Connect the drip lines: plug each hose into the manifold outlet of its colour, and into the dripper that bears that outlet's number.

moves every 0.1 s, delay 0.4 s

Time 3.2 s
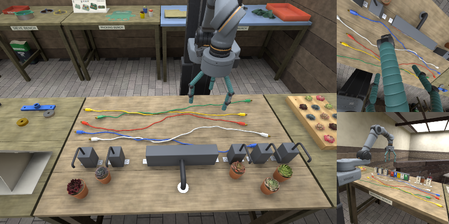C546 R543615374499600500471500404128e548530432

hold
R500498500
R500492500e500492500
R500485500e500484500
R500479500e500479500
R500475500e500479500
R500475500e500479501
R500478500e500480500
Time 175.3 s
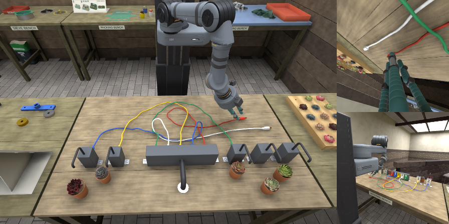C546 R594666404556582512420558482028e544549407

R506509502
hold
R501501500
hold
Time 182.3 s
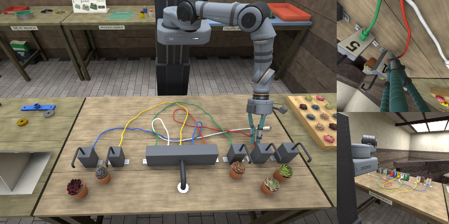C546 R605667361501582443498557582012e582555421

R499501497
R500501501
R500501502
hold
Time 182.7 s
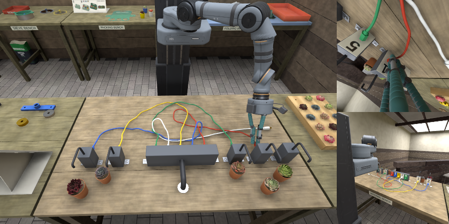C546 R605667361501582442498558582012e582555422

hold
R500501502500500500516
hold
hold
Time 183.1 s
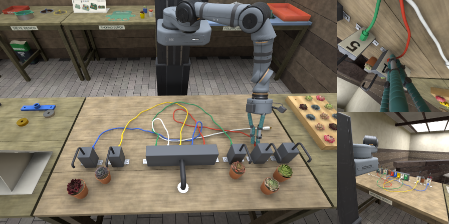C546 R605667361501580440499560580012e582555423

hold
hold
hold
R500497503
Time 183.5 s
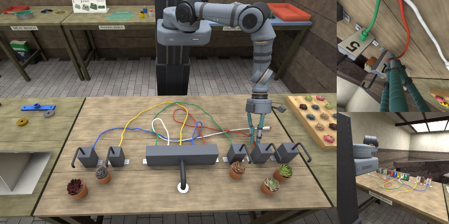C546 R605667362501580440498560580024e583555423

R500491507
R501488509500496500500
R502488509500488500500
R502491509501483501500
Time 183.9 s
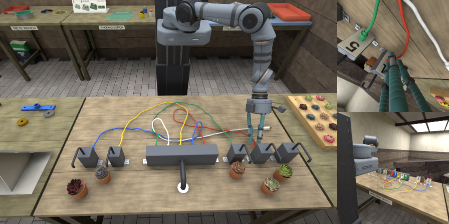C546 R605667363501580440498560580028e583555423

R503493509501481501500
R504494509501481500500
R505494510501481500500
R505495509501480500500
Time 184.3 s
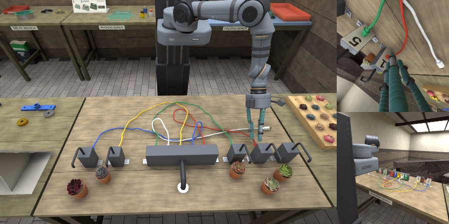C546 R605662367510580441486560579028e579549424

R505496509501480500500
R505496509500480500500
R506496510500480499500
R507497510501480499500
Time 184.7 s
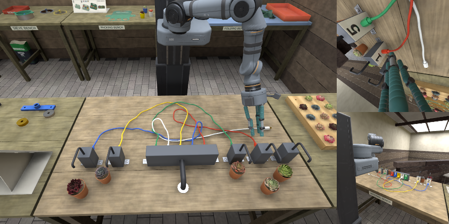C546 R607659371525581447464559572028e569545424

R507498510501481500500
R507499509501481500500
R507499509501480500500
R506500509501480500500
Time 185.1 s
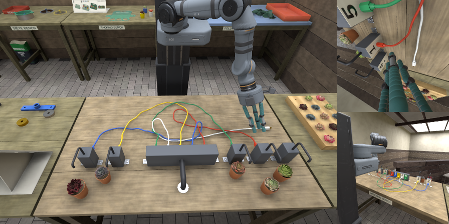C546 R609658375540581457444559558028e559545423

R507501510501481500500
R508502511501480500500
R509503510500480500500
R508504510500480500500
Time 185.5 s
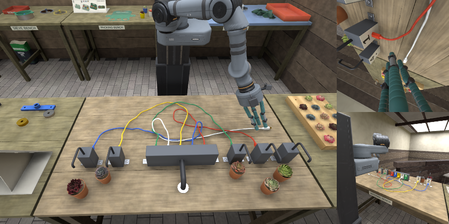C546 R612657379550581470429558540028e553546421

R507504509501480500500
R507505507501480500500
R508507507500480500500
R508509507500482500500
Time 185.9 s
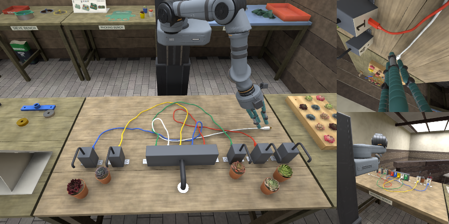C546 R615658384556582486420558518028e555546414

R509511505500485501500
R510513504500490501500
R508511502
R505507501
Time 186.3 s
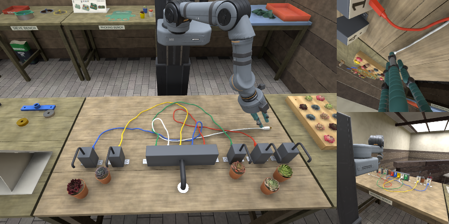C546 R619661387558582503419558495028e558550408

R502503500
hold
hold
hold
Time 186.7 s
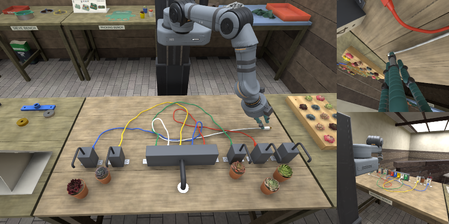C546 R622666388557582508419557488028e561555408

R503507500
R506514501
R509517502
R509517501
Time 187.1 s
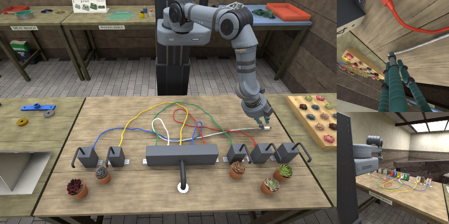C546 R622666388557582508419557488028e561555408

R508513500
R506508500
hold
hold
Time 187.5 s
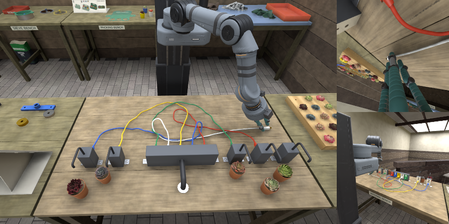C546 R625673389556582508419557488028e564562408

hold
hold
R500502500500501500472
hold
R501502500500500500500
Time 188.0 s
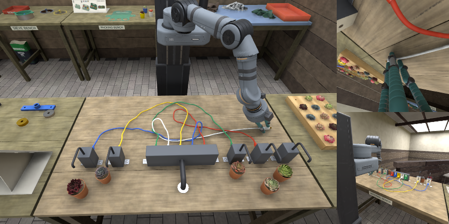C546 R627675389557582508419557488028e565565409

hold
hold
hold
hold
R499501499
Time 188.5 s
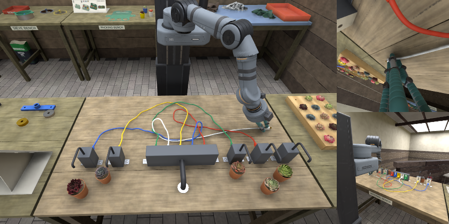C546 R627675390557582508419557488015e565565409

hold
R499502499
hold
hold
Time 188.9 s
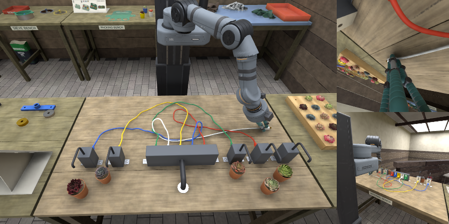C546 R627675389557582508419558488013e565565409

R500495498
R501488497500502500500
R502485497500509500500
R502486497500515500500
R502489497500518500500e499485513
R502490496500519499500
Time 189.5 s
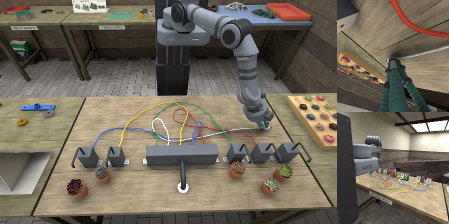C546 R627673389557582507419557490013e565563409

R501491496499519499500
R501490496499519500500
R501491496500519500500
R502491495500518499500
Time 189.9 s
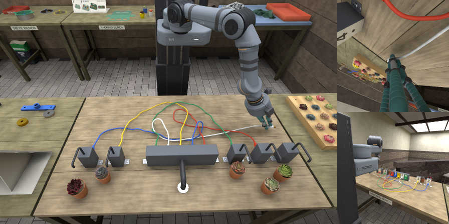C546 R628668387557582493419558510013e565556414

R502492495499516499500
R501494496499513500500
R501494497500512500500
R502495497501513499500
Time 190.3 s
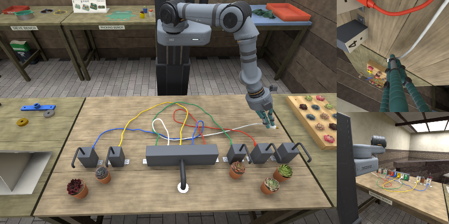C546 R629663385553581476425558532013e563554422

R503493497500516498500
R504494493499518499500
R504496490499519499500
R504499489499520499500
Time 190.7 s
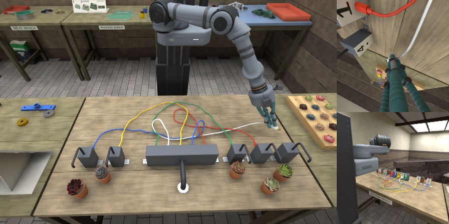C546 R629661384547582467433558546013e554564432

R503502490498520500500
R503504491498519500500
R503506491499519499500
R503506492499519500500
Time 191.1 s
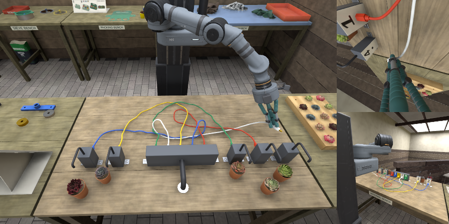C546 R630660381537581455449558563013e554575438

R503506492499519500500
R503506492499519500500
R502506492499519500500
R502507490499517500500
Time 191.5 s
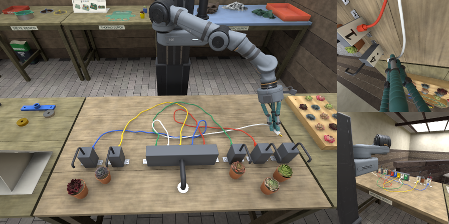C546 R630662377523581445469559574013e563582439

R503507487499514500500
R502506487499509500500
R502503490
R500501494500501499500
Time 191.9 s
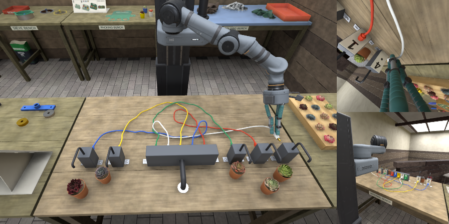C546 R631665373507580441490560580013e574586438

R500499497
R501500498
hold
R501500500
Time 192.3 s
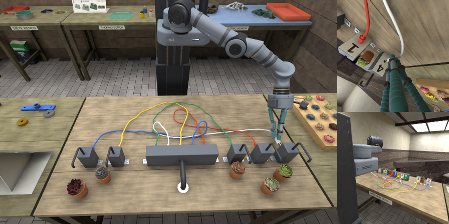C546 R632667369502580440497560580013e580588437

hold
hold
hold
R500500497
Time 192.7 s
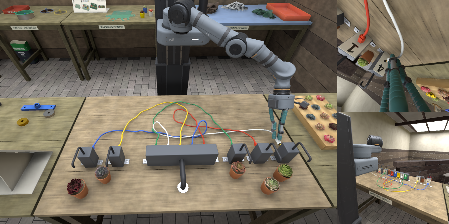C546 R632667368503580440497560580013e580588436

R500499494500501501500
R499499493
R500500493
R499500493
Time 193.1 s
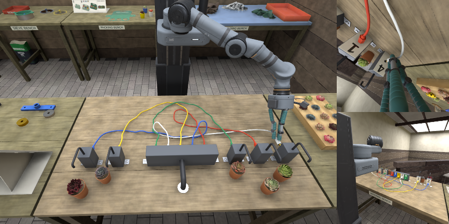C546 R632667368503580440497560580013e580588436

R499499494
hold
R499499496
hold
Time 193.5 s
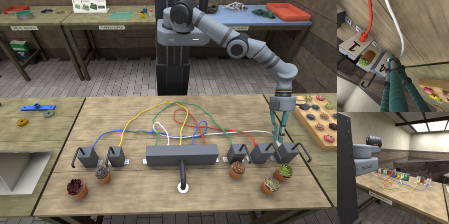C546 R632667365501580440497560580013e581587434

hold
R498500493
R497500489
R496500486
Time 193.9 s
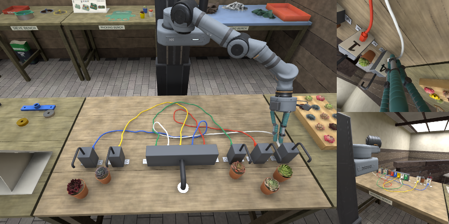C546 R632667365501581441497559580012e582587434

R496501485
R495501482
R494501479
R493501475
R493501475
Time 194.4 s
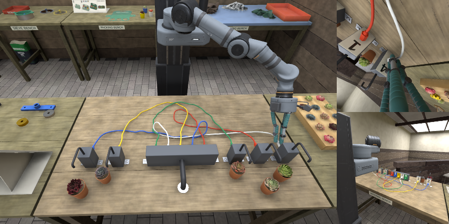C546 R632667363502581441497559581012e582587433

hold
R493500475497501499500
hold
hold
